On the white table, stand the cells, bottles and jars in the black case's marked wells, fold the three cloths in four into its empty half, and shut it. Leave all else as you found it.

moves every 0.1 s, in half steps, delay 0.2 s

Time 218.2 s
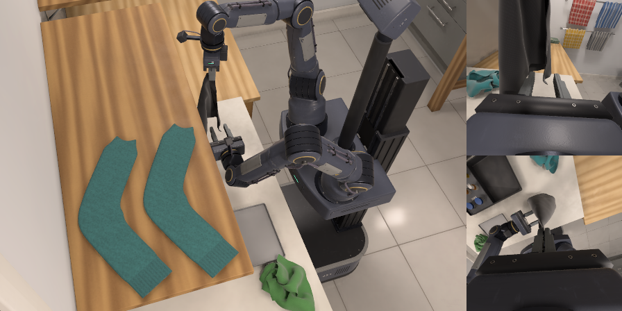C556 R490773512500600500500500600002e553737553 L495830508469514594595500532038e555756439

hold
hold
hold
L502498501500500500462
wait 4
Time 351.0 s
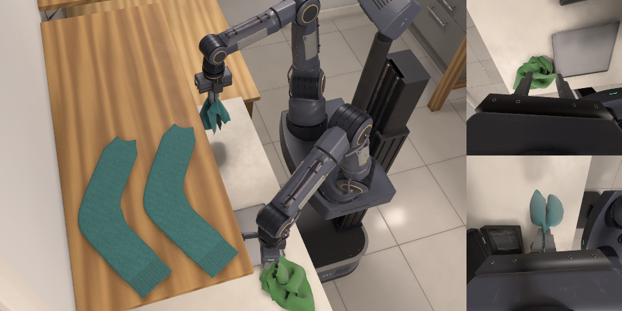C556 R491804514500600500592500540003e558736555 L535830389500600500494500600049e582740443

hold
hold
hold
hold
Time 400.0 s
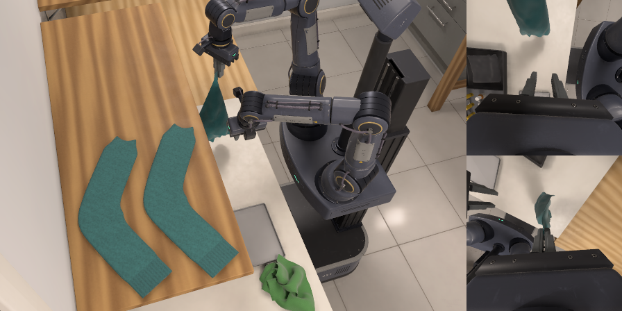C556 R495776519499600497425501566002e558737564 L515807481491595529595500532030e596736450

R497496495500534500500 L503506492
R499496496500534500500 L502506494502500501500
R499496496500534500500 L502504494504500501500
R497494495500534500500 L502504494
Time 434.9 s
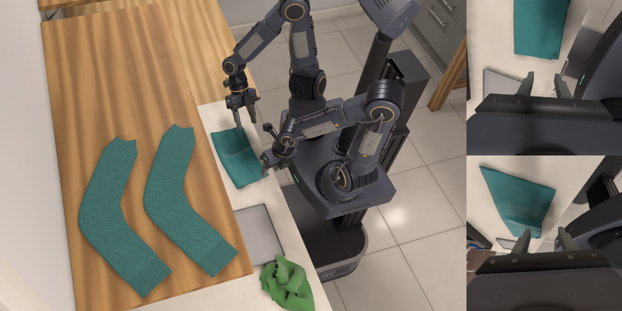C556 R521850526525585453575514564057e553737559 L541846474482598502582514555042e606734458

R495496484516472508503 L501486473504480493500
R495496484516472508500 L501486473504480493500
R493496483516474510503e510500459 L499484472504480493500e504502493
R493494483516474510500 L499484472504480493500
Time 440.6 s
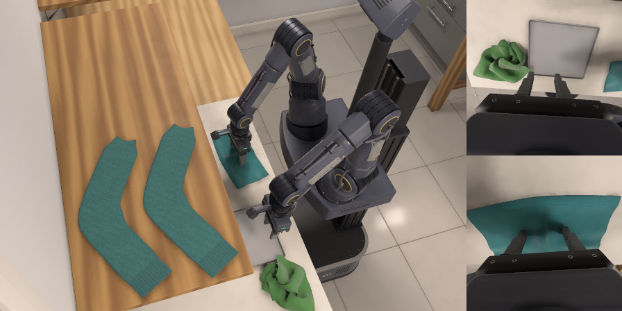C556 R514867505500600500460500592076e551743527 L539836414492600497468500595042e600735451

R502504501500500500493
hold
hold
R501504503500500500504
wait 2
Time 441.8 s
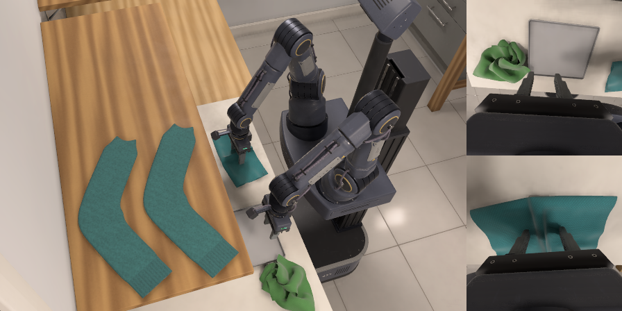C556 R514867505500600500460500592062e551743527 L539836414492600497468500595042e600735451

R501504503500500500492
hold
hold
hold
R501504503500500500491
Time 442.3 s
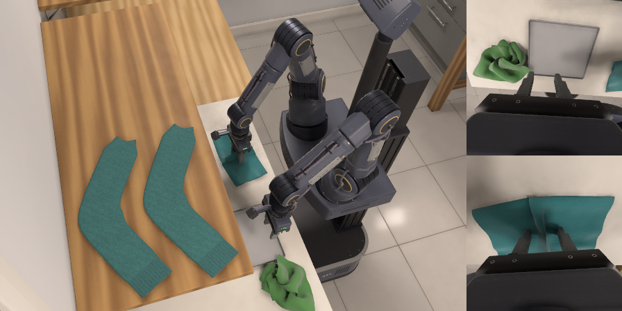C556 R514867505500600500460500591054e551743527 L539836414492600497468500595042e600735451

hold
hold
hold
R502504501500500500492
hold
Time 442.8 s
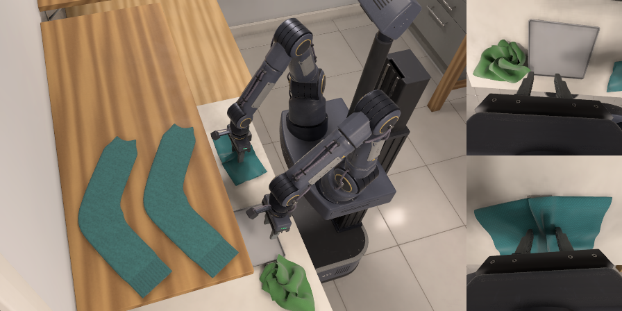C556 R514867505500600500460500591046e551743527 L539836414492600497468500595042e600735451

hold
hold
R503504503500500500492
hold
hold
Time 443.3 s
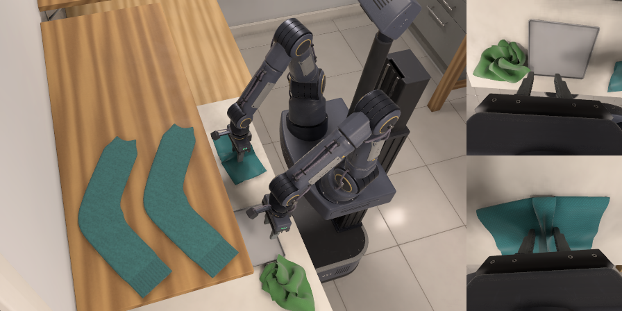C556 R514867505500600500460500591032e551743527 L539836414492600497468500595042e600735451

hold
R501504503500500500491
hold
hold
hold
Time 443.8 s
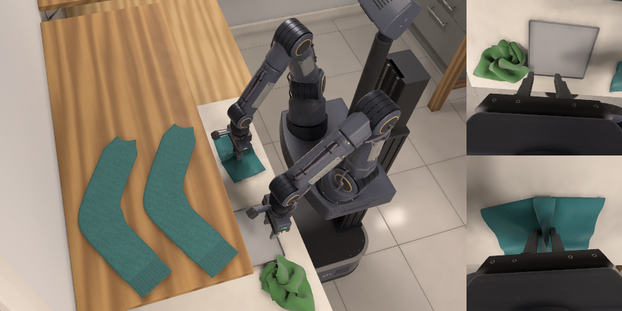C556 R514867505500600500460500591022e551743527 L539836414492600497468500595042e600735451

R501504503500500500492
hold
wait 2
R502504501500500500493
R502504501500500500493
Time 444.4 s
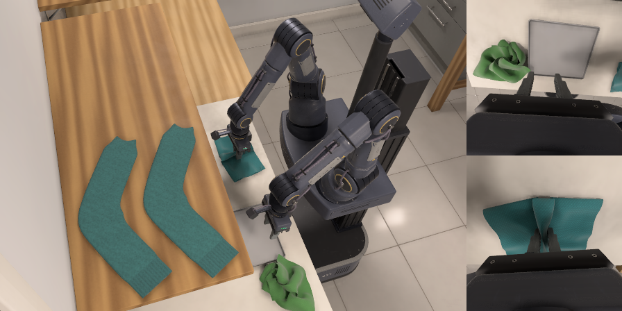C556 R514867505500600500459500591014e551743527 L539836414492600497468500595042e600735451

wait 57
R501500503
R501502503
hold
R501500503
R501498503
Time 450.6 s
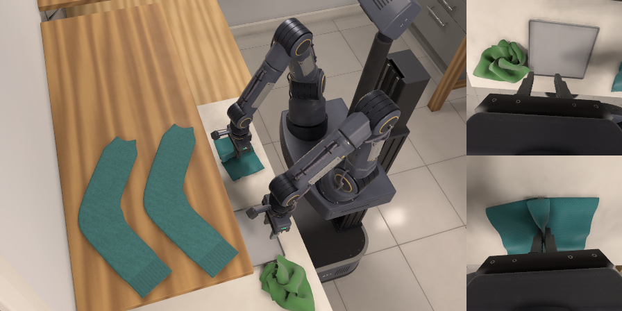C556 R514867505500600500459500591005e551743527 L539836414492600497468500595042e600735451

R502496501
R502496501
R502498501500500500495
hold
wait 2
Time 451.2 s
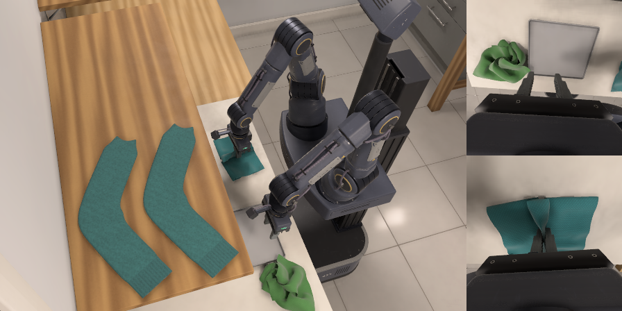C556 R514866505500600500460500591005e551743528 L539836414492600497468500595042e600735451

hold
hold
R501492503
R501486503
R502478501
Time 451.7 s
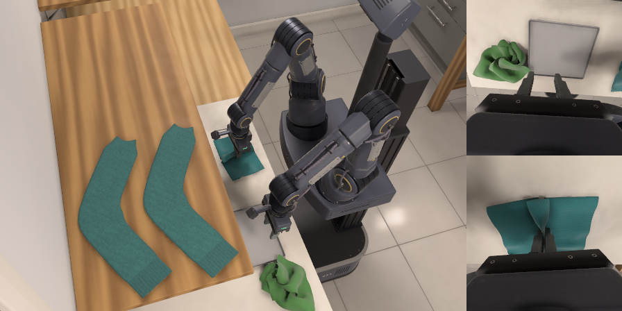C556 R514866505500600500460500591004e551742528 L539836414492600497468500595042e600735451

R500474500
R501472503
R501472503
R502470501
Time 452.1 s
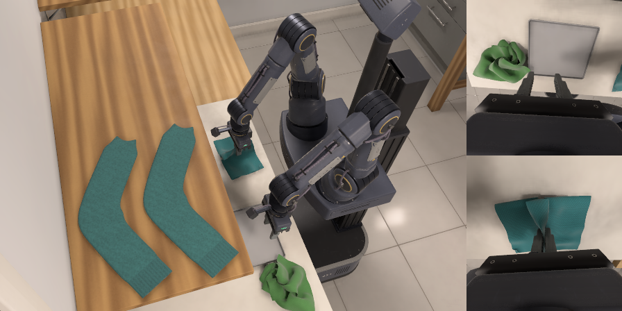C556 R514861505500600500460500591004e554740531 L539836414492600497468500595042e600735451

R502470501
R500476500
R500484500
R501492503
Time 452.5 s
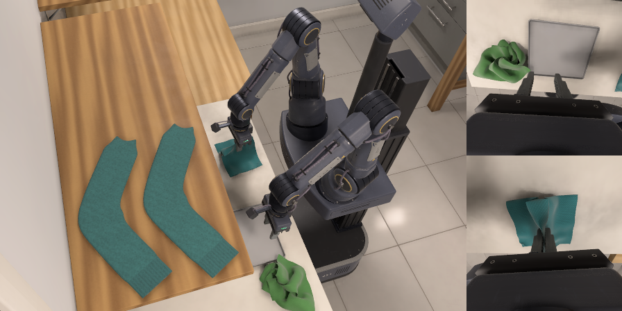C556 R514855505500600500460500591004e557739535 L539836414492600497468500595042e600735451

hold
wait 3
R502498501
R502496501
R500492500
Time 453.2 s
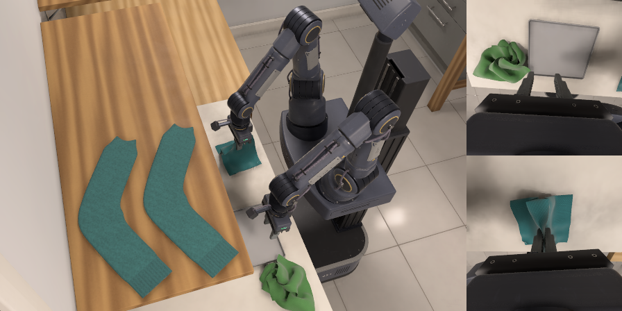C556 R514854505500600500459500591004e558738536 L539836414492600497468500595042e600735451

R499484502
R501476503500502500500
R501470503
R499462502499502502500
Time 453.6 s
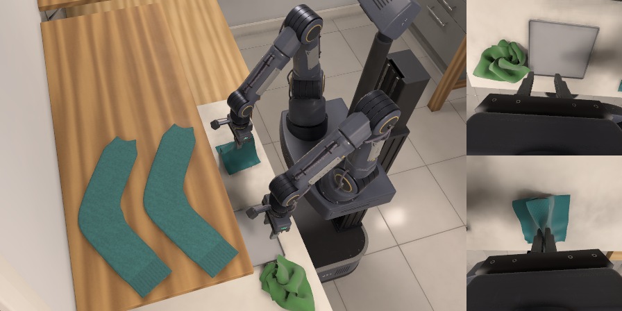C556 R514851505501600500460500592004e559737538 L539836414492600497468500595042e600735451

R495456503
R493452502500502500500
R485454499
R470468496500502500500
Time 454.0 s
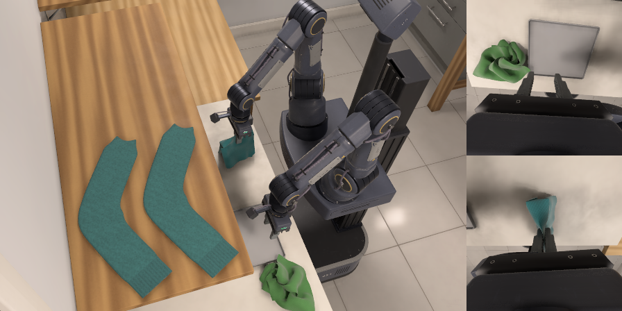C556 R513842505500600500461500592004e562736544 L539836414492600497468500595042e600735451

R455482495499504502500
R446488492e482508471
R444490492499502504500e479510468
R442492491
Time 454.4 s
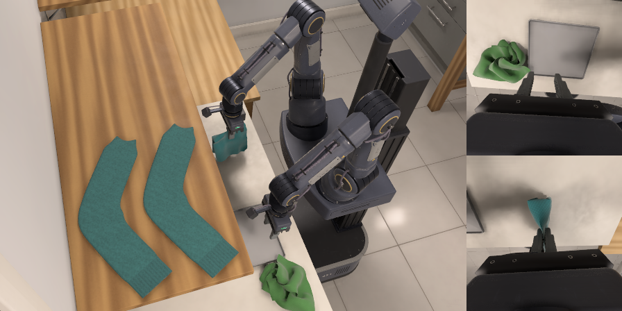C556 R504836504499600500463500593004e559737542 L539836414492600497468500595042e600735451

R442492491499502504500
R441492493
R443490494499502504500
R444490492
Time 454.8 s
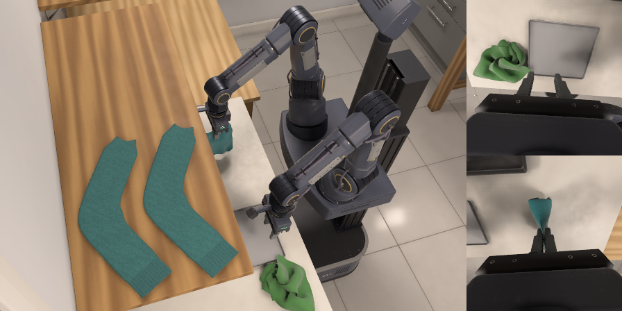C556 R491835502497600499464500593004e553740536 L539836414492600497468500595042e600735451

R442492491499502504500
R442496491
R445496488
R444498485497502503500
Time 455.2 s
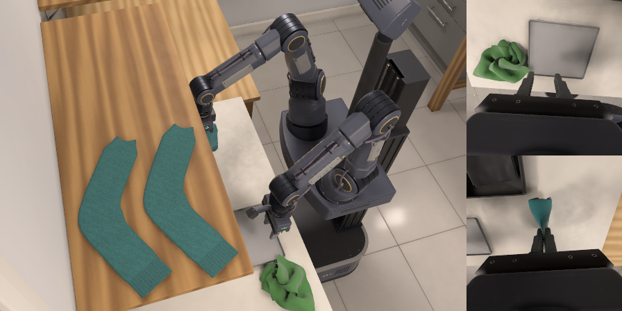C556 R478834500496600499465500594004e546744531 L539836414492600497468500595042e600735451

R444502483
R445502482499502504500
R445502482
R444502483499502504500
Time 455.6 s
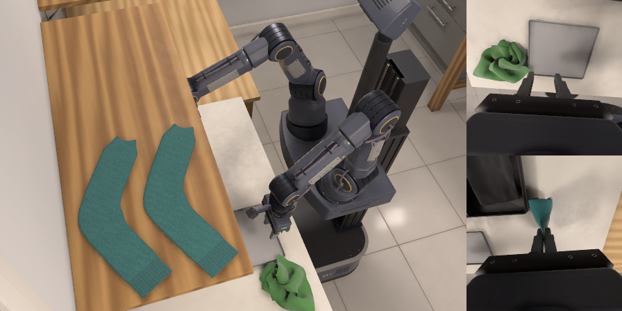C556 R465834496494600498466500594004e537749526 L539836414492600497468500595042e600735451

R444504483
R445504482499502504500e460540474
R447502482499502504500e461542476
R452502486e463540483
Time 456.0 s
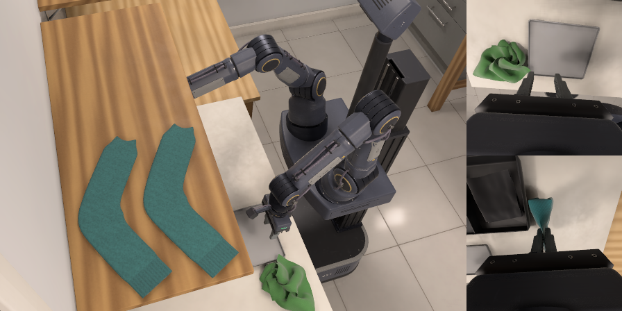C556 R453835492492600498467500595004e528757521 L539836414492600497468500595042e600735451

R458502488
R465500490499502502500
R473500491
R481500494
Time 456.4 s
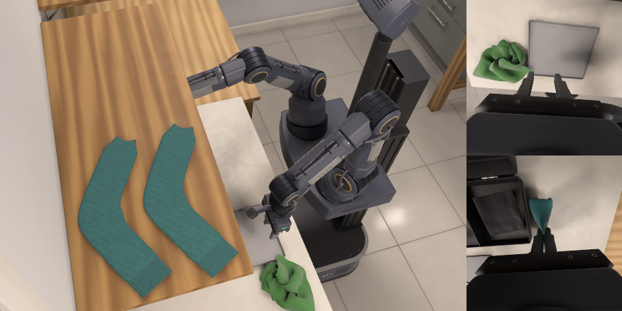C556 R443835488491600498468499595004e521765518 L539836414492600497468500595042e600735451

R486500497499500502500
hold
hold
hold
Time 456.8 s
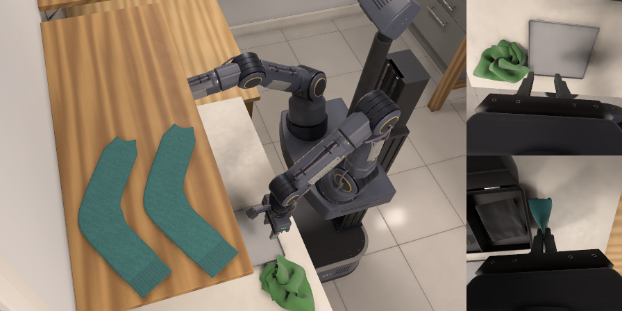C556 R440836487490599497468499595004e518769518 L539836414492600497468500595042e600735451

R502498501
hold
hold
hold
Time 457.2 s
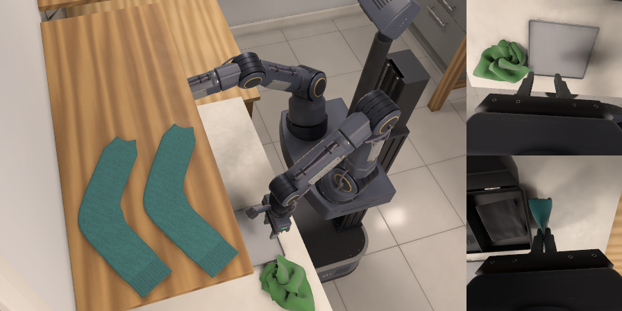C556 R440836487490599497468499595004e518769518 L539836414492600497468500595042e600735451

hold
hold
hold
hold
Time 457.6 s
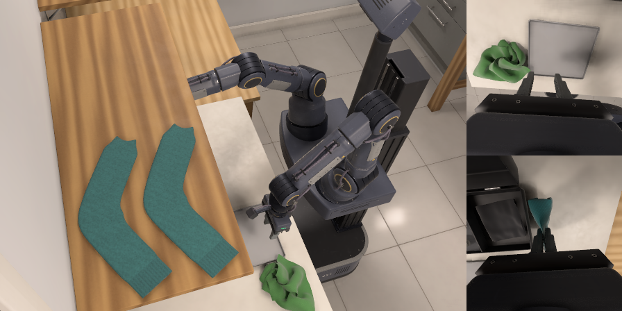C556 R440836487490599497468499595004e518769518 L539836414492600497468500595042e600735451

hold
hold
hold
R506496500500498500500
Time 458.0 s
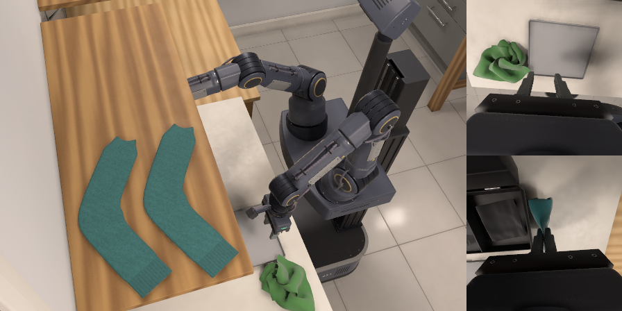C556 R440836487490599497468499595004e518769518 L539836414492600497468500595042e600735451

R509496499500494500500
R513494498500488500500
R518494498500486500500
R522494497502482501500
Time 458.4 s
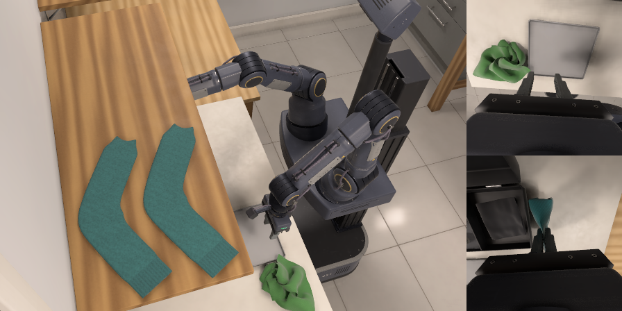C556 R441835487490599497464499593004e519767518 L539836414492600497468500595042e600735451

R527492496502478501500
R529490495503474499500
R529490495503474499500
R531490496503474499500
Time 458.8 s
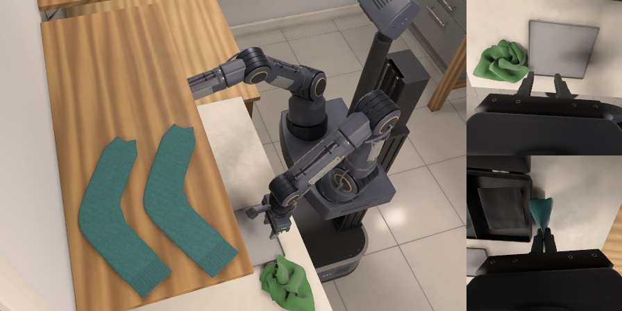C556 R446834486491600497449498586004e523763519 L539836414492600497468500595042e600735451

R531490496503474499500
R531490496503474499500
R529492495502474501500
R530490493502472501500
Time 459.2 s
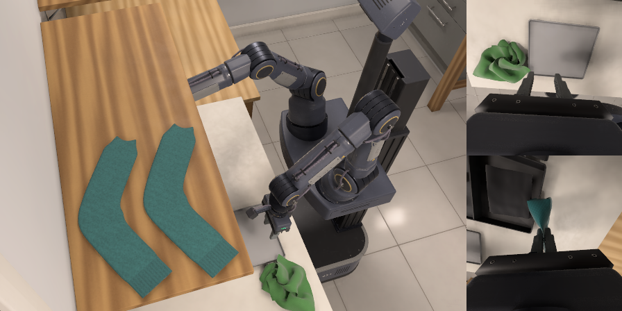C556 R453832484492600497434497575004e527759520 L539836414492600497468500595042e600735451

R532490494504472499500
R531490496504474499500
R531492496503474499500
R529492495502474501500
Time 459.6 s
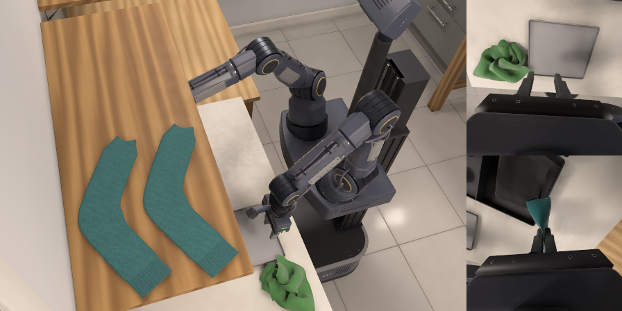C556 R459830483493600498420495559004e530755521 L539836414492600497468500595042e600735451

R530492493502472501500
R529496489503472499500
R529502484503474499500
R529506482502474501500
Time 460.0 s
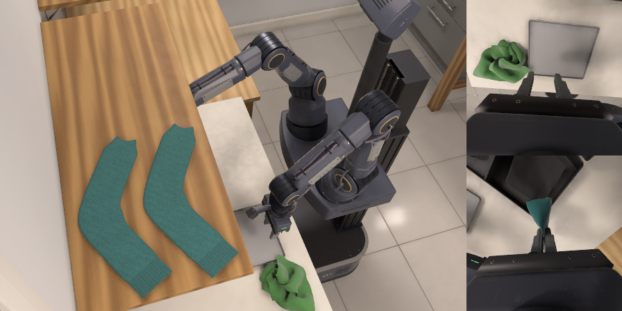C556 R465829481493600498409495542004e533752523 L539836414492600497468500595042e600735451

R527506482502474501500e515496494
R527504482502472501500e513496494
R527506482502472501500e509496497
R527506482500474500500e509496499
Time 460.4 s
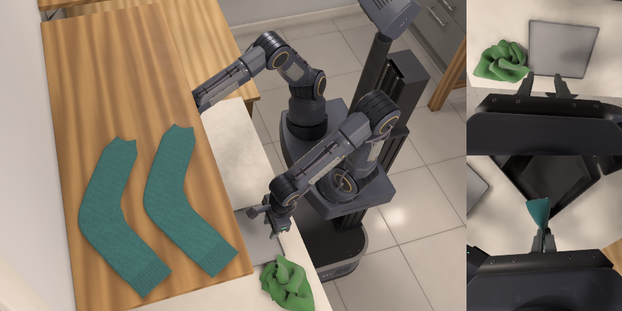C556 R471831476493600498403494523004e536751522 L539836414492600497468500595042e600735451

R529506482500474500500e509498499
R529506482502474501500
R527506482502472501500
R527506482502474501500
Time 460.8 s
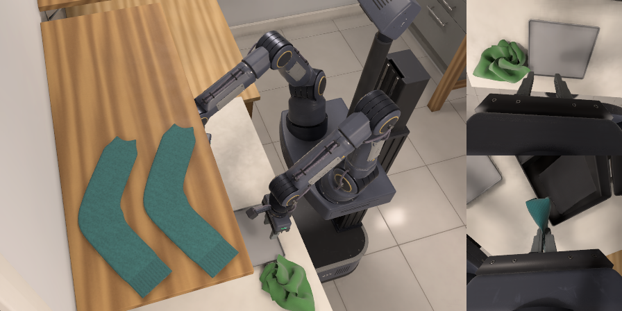C556 R477832472493600498400494503004e538751522 L539836414492600497468500595042e600735451

R527506482502474501500
R527506484502474501500
R524504485502476501500
R522504486500480500500
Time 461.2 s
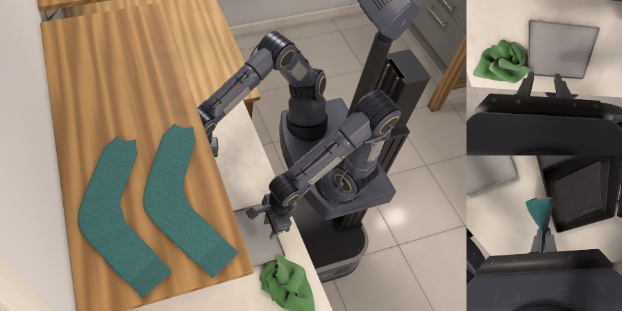C556 R482834468494600498402493483004e539750521 L539836414492600497468500595042e600735451

R518504489500484500500
R513502492500488500500
R510500495500492500500
R507500498499494502500
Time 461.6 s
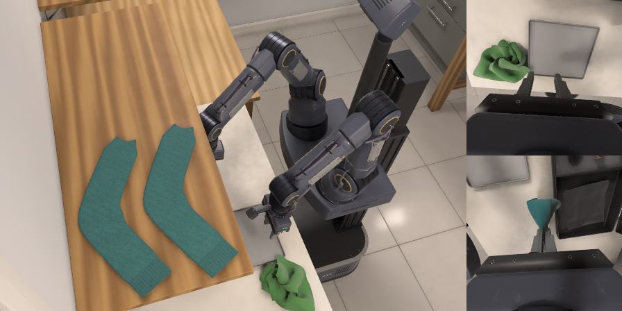C556 R486835465494600498405493471004e540750521 L539836414492600497468500595042e600735451

hold
R501498503500500500500
hold
hold
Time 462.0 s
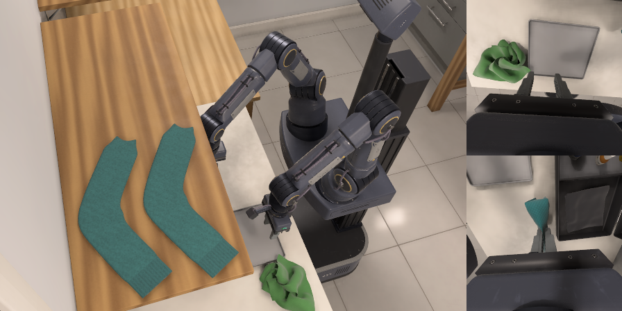C556 R486835465493600498405493469004e540750521 L539836414492600497468500595042e600735451

hold
hold
hold
hold
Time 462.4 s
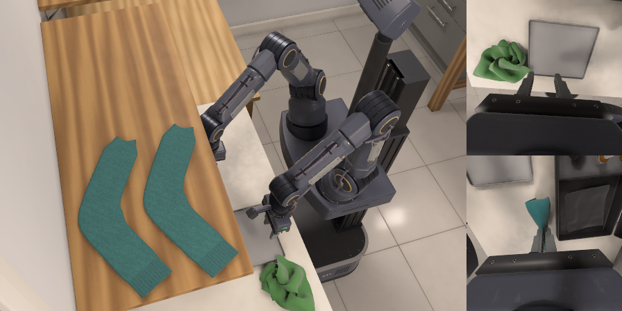C556 R486835465493600498405493469004e540750521 L539836414492600497468500595042e600735451

hold
hold
hold
hold
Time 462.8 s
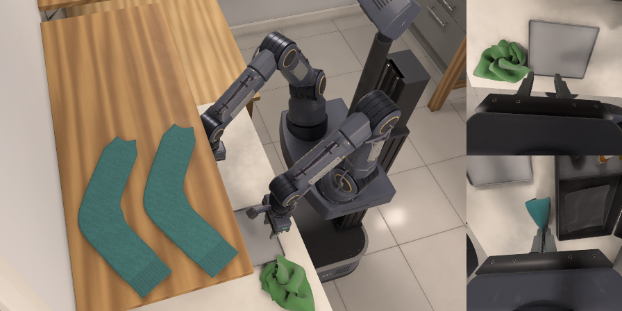C556 R486835465493600498405493469004e540750521 L539836414492600497468500595042e600735451

hold
hold
hold
hold
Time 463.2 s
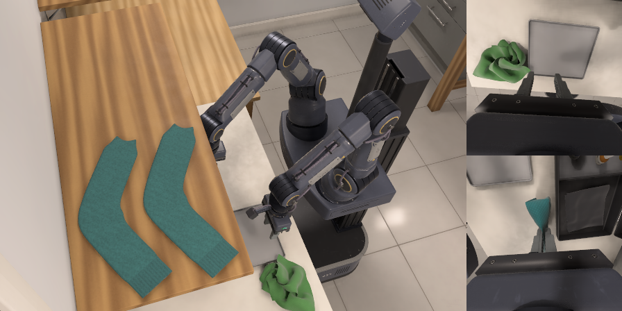C556 R486835465493600498405493469004e540750521 L539836414492600497468500595042e600735451

hold
hold
R497502501
R492506497
